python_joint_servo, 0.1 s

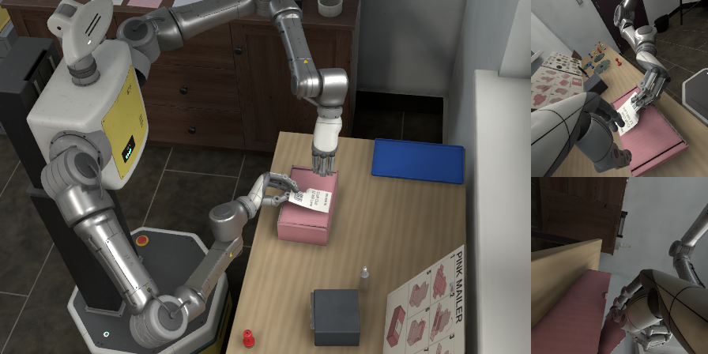R joints 39 43 -78 111 -56 -23 41, 538 43 839, 88 32 -36, -24 94 26, 0, tips 19 50 132, 25 56 135, 6 51 133, -12 47 129. L joints 83 56 -84 107 105 -51 -28, 609 114 898, 0 14 -99, -2 99 14, 41, tips 14 -22 134, 25 -79 136, 6 -79 135, -11 -79 131. Torso joints 665. Base. Camera 777 -1094 2259, -17 63 -76, 98 19 -6
right.servo_j([0.679, 0.744, -1.366, 1.934, -0.978, -0.402, 0.723])
right.gripper.move(0.000)
right.move_thumb(0.019, 0.050, 0.132)
right.move_index(0.025, 0.056, 0.135)
right.move_middle(0.006, 0.051, 0.133)
right.move_ring(-0.012, 0.047, 0.129)
left.servo_j([1.451, 0.980, -1.461, 1.868, 1.836, -0.889, -0.486])
left.gripper.move(0.041)
left.move_thumb(0.014, -0.022, 0.134)
left.move_index(0.025, -0.079, 0.136)
left.move_middle(0.006, -0.079, 0.135)
left.move_ring(-0.011, -0.079, 0.131)
torso.move(0.665)
base.move(0.000, 0.000, 0.000)

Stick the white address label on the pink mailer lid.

right.servo_j([0.680, 0.745, -1.367, 1.933, -0.976, -0.402, 0.724])
right.move_thumb(0.011, 0.072, 0.121)
right.move_index(0.018, 0.028, 0.119)
right.move_middle(0.006, 0.053, 0.134)
right.move_ring(-0.012, 0.048, 0.129)
left.gripper.move(0.040)
